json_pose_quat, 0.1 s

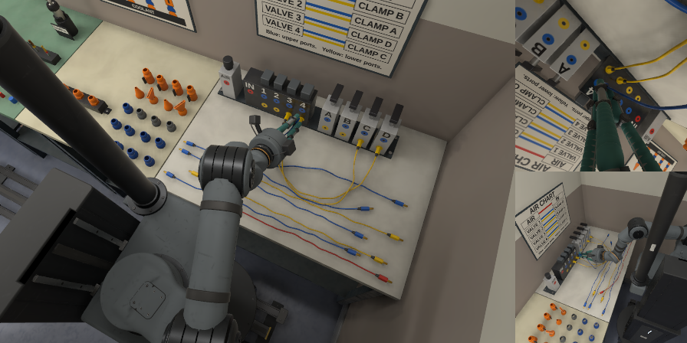R 123 603 99, 10 91 -41, -5 -41 -91, 15. Base. Camera 304 59 979, -22 35 -91, 90 43 -5
{"arm": {"position": [0.123, 0.603, 0.099], "rotation": [0.543, -0.838, 0.046, -0.030], "gripper": 0.015}, "base": [0.000, 0.000, 0.000]}

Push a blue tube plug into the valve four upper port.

{"arm": {"position": [0.124, 0.607, 0.099], "rotation": [0.548, -0.835, 0.038, -0.027], "gripper": 0.000}}
